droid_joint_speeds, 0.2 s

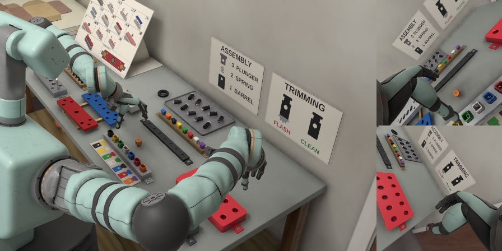R joints 68 125 -56 119 122 -51 22, 452 -426 193, 0 0 -100, 99 17 0, 37, tips 13 14 105, 18 65 105, 3 64 106. L joints 107 54 -83 128 87 -93 121, 470 50 115, 0 0 -100, -99 17 0, 81, tips 12 11 103, 17 -89 104, 3 -89 106. Torso joints 160. Base. Camera -229 -843 934, 59 55 -60, 69 -72 3

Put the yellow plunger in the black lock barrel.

[0.00, 0.00, 0.00, 0.00, 0.00, 0.00, 0.00, 0.53, 0.000, 0.000, 0.000, 0.000, 0.000, 0.000, 0.000, 0.000, 0.000, -0.01, -0.02, 0.01, -0.06, -0.01, 0.02, -0.06, 0.00, 0.000, -0.010, 0.003, 0.002, 0.006, 0.002, 0.000, 0.000, 0.000, 0.000, 0.000, 0.000, 0.00]
